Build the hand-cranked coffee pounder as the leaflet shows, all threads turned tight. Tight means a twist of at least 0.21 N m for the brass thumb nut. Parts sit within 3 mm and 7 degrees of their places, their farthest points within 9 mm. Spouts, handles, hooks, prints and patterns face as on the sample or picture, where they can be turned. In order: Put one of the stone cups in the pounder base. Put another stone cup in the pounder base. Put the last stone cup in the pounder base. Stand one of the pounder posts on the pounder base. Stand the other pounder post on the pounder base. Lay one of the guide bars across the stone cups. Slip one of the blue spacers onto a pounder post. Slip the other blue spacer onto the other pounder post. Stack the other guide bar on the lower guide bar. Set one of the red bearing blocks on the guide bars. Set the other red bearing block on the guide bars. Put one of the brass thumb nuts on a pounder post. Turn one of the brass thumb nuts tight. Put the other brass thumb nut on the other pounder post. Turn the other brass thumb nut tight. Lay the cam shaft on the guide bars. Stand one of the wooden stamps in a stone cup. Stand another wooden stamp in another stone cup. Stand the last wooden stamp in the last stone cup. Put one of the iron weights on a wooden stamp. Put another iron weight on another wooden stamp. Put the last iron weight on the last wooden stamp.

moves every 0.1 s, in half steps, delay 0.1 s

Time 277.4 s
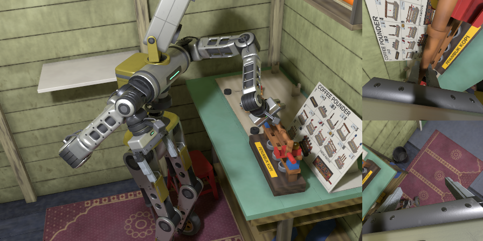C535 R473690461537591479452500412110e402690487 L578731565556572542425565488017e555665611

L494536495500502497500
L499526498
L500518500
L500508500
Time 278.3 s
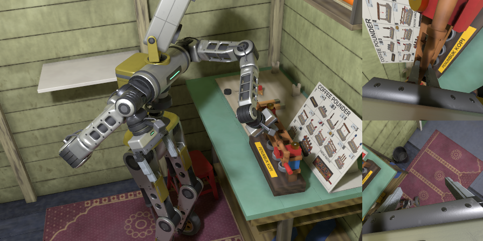C535 R473690462537591479452500412110e402690487 L576739564558570542427567489017e553671606

L498522501
L500524500
L502520499
L502514499
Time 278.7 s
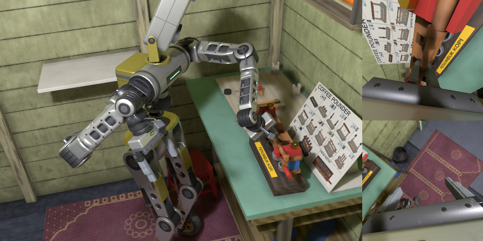C535 R473690462537591479452500412110e402690487 L576744564557570543426567490017e553674605

L503508500
L501504502
hold
hold
L501502502502500499517
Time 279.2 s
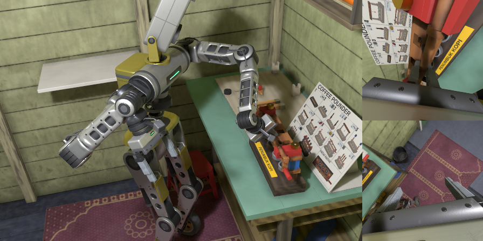C535 R473690462537591479452500412110e402690487 L576745564557570542426567490017e553675605

hold
hold
hold
L496494498
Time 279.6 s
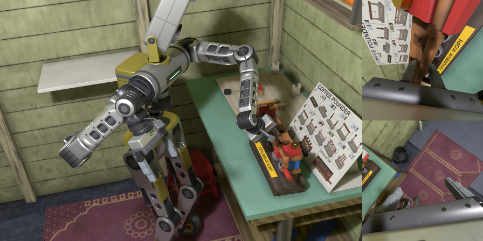C535 R473690462537591479452500412110e402690487 L576746564558569543427567490034e552676605

L488486497
L478474497
L468460497
L475452504501498504500
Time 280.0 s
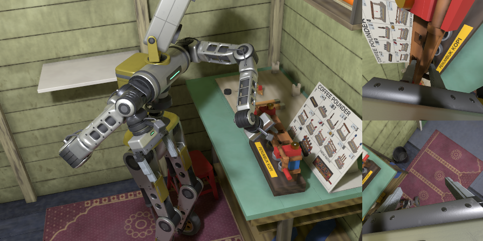C535 R473690462537591479452500412110e402690487 L575743564558569543427567490034e552674604

L495452516500498507500e502456516
L525458536503496510508e511450537
L556464553504496515500e524464554
L575470568503496518500
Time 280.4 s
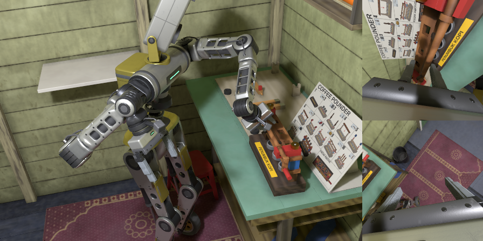C535 R473690462537591479452500412110e402690487 L573732567554572544424564489042e553665609

L579472580503496518500
L576472585502496516500
L572474591502496516500
L569480596504496515500
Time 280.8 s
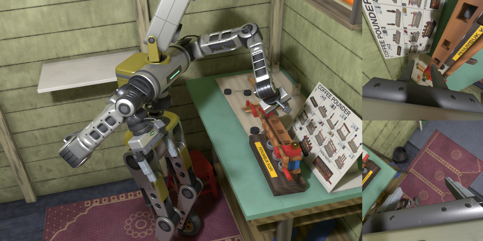C535 R473690462537591479452500412110e402690487 L590726584543577547416553488042e560660626

L563486601504496515500
L555490604504496515500
L549496609504496515500
L541500612504496515500
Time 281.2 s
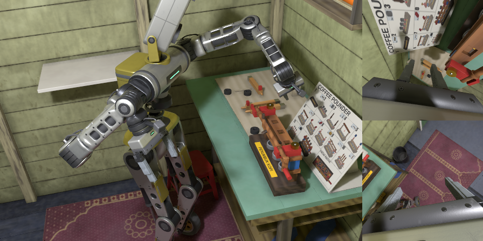C535 R473690462537591479452500412110e402690487 L604722606532580550411543487042e563659644

L535500614503496513500e493500576
L526500616503498513500
L519500619503498513500
L513500621503496513500
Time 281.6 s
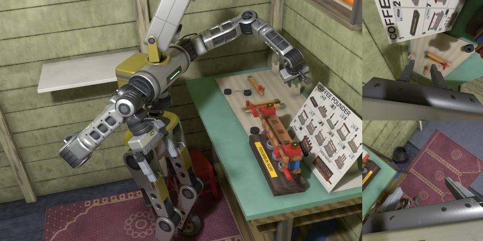C535 R473690462537591479452500412110e402690487 L612722631521582552407533486042e562660662

L507500621504496512500
L499508617504498512500
L492518615504498512500e475532572
L487534611504498512500e473534566
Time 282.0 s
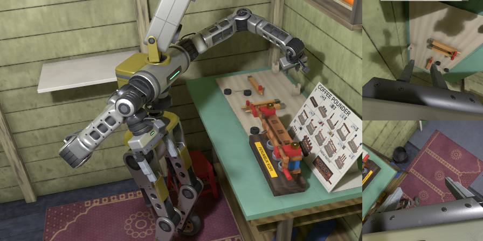C535 R473690462537591479452500412110e402690487 L613723658512583554404524484042e558663679

L483550606501498512500e472542562
L480558599503498510500e470544556
L475566598503498510500e468550553
L471568596503498510500
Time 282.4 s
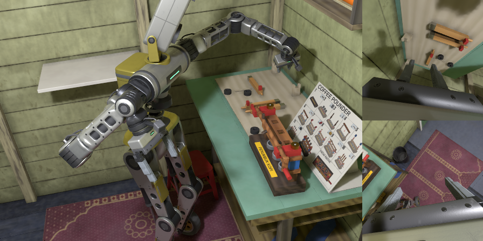C535 R473690462537591479452500412110e402690487 L610733682504583556403516483042e552672693

L468568596503498510500
L464568594503498510500
L460568592502498509500e465530537
L457566589502498509500e468528530
